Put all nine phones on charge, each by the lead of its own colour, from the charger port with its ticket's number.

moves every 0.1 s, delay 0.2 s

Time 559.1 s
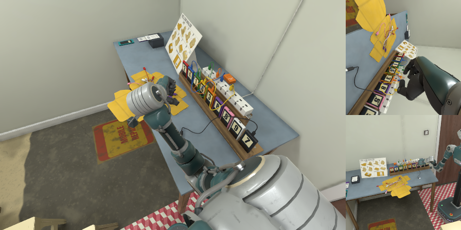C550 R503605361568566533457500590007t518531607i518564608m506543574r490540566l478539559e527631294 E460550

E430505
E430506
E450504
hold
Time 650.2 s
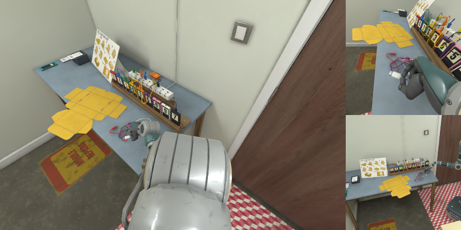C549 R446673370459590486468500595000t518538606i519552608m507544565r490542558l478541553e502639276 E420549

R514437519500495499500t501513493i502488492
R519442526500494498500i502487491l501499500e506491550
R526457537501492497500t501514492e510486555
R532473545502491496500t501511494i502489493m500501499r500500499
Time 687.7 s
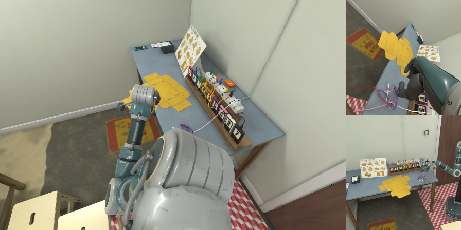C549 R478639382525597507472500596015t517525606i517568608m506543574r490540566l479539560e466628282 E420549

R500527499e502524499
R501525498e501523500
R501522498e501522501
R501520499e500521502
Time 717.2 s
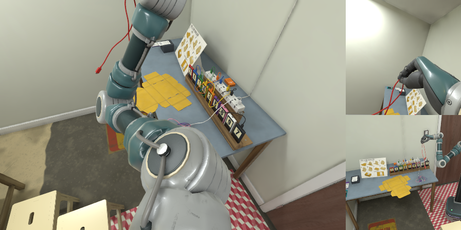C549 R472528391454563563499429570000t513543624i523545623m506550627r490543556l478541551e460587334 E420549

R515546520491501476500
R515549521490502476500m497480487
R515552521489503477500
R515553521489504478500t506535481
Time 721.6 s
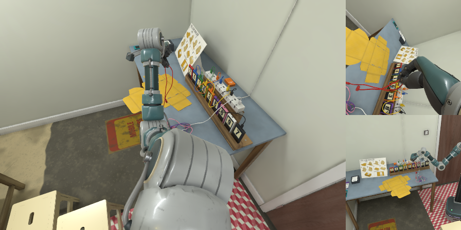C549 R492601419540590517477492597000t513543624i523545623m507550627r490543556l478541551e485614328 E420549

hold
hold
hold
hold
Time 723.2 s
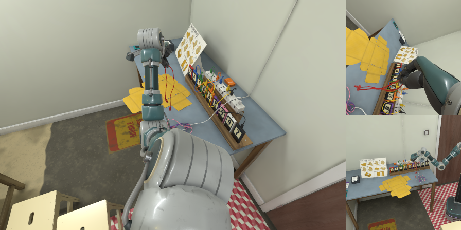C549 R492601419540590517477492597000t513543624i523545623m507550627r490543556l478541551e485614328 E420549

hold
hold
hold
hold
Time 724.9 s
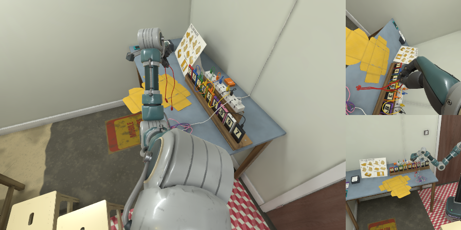C549 R492600419540590517477492597000t513543624i523545623m507550627r490543556l478541551e484614330 E420549

B534461478
B535458477
B535458477
B533461479
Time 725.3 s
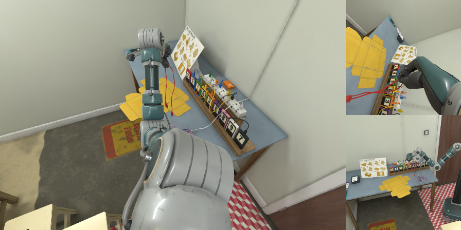C549 R492601420540590517477492597000t513543624i523545623m507550627r490543556l478541551e485614331 E420549

B529466481
B523473485
B516482489
B507492495
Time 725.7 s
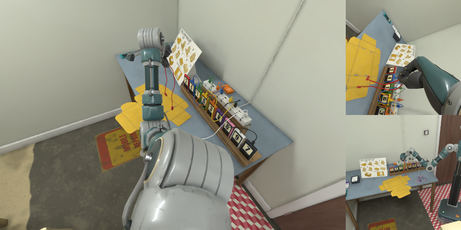C549 R493601418540590517477492597000t513543624i523545623m507550627r490543556l478541551e485614328 E420549

hold
hold
hold
hold
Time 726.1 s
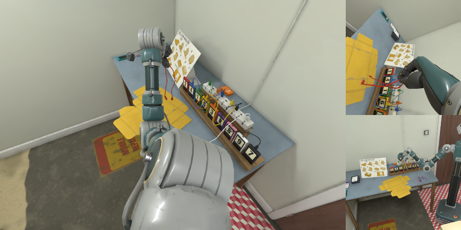C549 R493601418540590517477492597000t513543624i523545623m507550627r490543556l478541551e486614327 E420549

hold
hold
hold
hold
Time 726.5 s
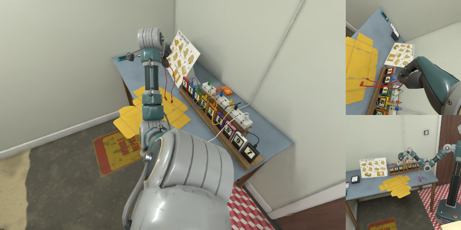C549 R492601419540590517477492597000t513543624i523545623m507550627r490543556l478541551e485614328 E420549

hold
hold
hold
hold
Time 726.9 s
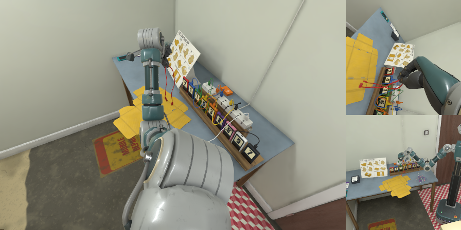C549 R492601419540590517477492597000t513543624i523545623m507550627r490543556l478541551e485614328 E420549

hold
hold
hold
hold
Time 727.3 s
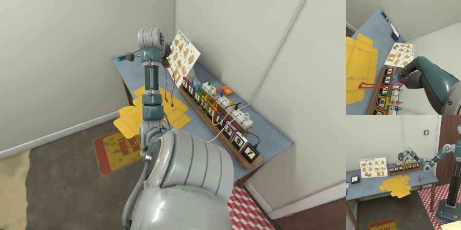C549 R492601419540590517477492597000t513543624i523545623m507550627r490543556l478541551e485614328 E420549

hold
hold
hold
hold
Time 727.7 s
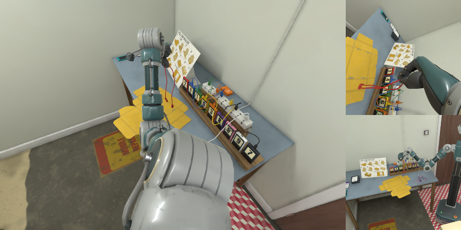C549 R492601419540590517477492597000t513543624i523545623m507550627r490543556l478541551e485614328 E420549

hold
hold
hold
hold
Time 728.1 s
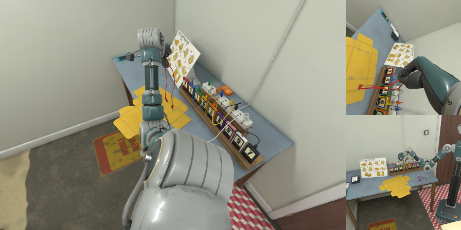C549 R492601419540590517477492597000t513543624i523545623m507550627r490543556l478541551e485614328 E420549

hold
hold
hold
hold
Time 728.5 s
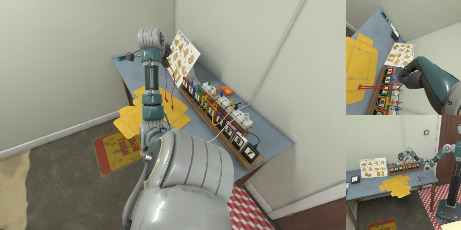C549 R492601419540590517477492597000t513543624i523545623m507550627r490543556l478541551e485614328 E420549

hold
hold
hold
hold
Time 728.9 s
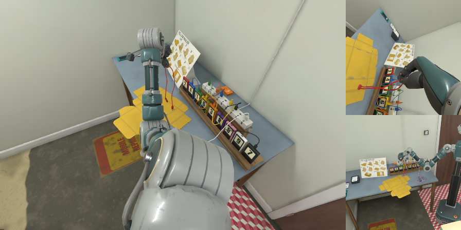C549 R492601419540590517477492597000t513543624i523545623m507550627r490543556l478541551e485614328 E420549

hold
R500499498500499500500
R498503498500495499500
R494507498500489499500
R490512497499482498500
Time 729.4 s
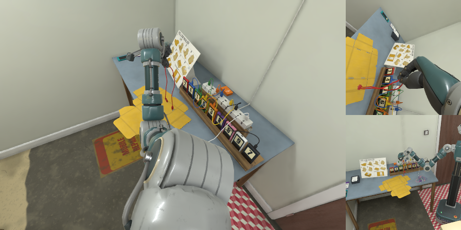C549 R492601419540590517476492597000t513543624i523545623m507550627r490543556l478541551e485614328 E420549

R486515496499477498500
R483520495499471497500
R482525493499467498500
R485531489498466501500
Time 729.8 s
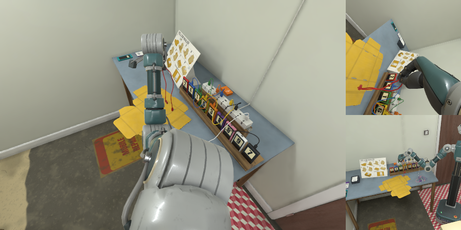C549 R488606419537589525454494589000t513543624i523545623m507550627r490543556l478541551e488617325 E420549

R490536483496467503500
R497542475495472504500
R504546468494479504500
R511549465496486501500e512520468
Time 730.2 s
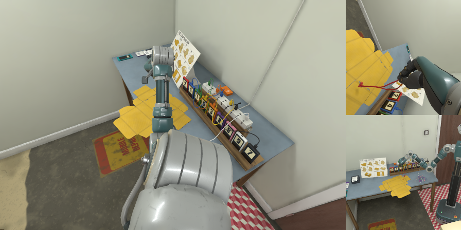C549 R480620414520591537415497553000t513543624i523545623m507550627r490543556l478541551e496624318 E420549

R517550468497492499500
R524552482497496499500
R531552499496499500500
R535552513495500500500e517498507
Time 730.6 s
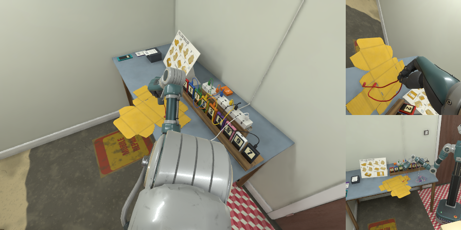C549 R485641401512593535407498537000t513543624i523545623m507550627r490543556l478541551e502632304 E420549

R535550521494501499500e516492518
R532547524494502496500m497480488e516488525
R530546524494503492500e516485528
R527542522494503489500e513483529
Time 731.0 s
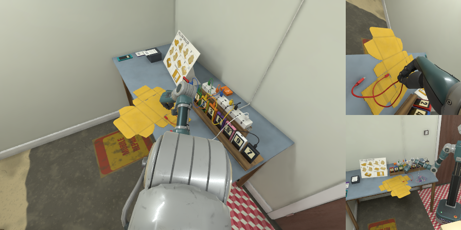C549 R498663408513595528407502537000t514543624i523545623m507550627r490543556l478541551e509630310 E420549

R523537521495503488500
R519531519496503488500
R515527516497502489500
R512520512498502492500
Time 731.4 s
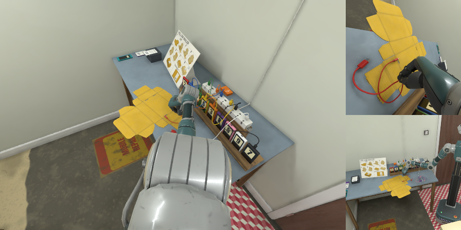C549 R508679416526595520410516540000t513543624i523545623m506550627r490543556l478541551e512625318 E420549

R509515508499502494500
R504507504
R501501500500500498500
hold
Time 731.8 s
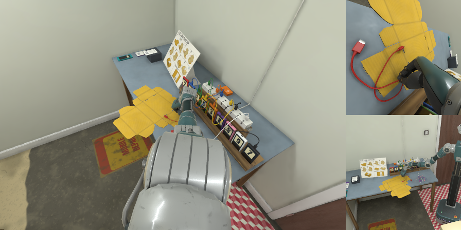C549 R515689422538591515414529542000t513543624i523545623m506550627r490543556l478541551e514617328 E420549

hold
hold
R500499499
Rt506530484i497493496m498484490
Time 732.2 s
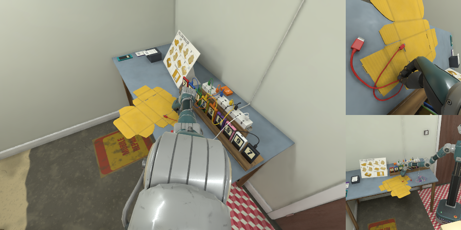C549 R515689422539591515414530542000t513543624i523545623m506550627r490543556l478541551e514617328 E420549

Rt503510494i499506500m500500496r500500503l500499501
Rt502485500i501521503m501521501r500496506l501498506
Rt502476501i501527503m501519500r500497508l500498505
Rt502470502i501528503m500523501l500499503
Rt504471502i500527501m499517499r500500504l500500502
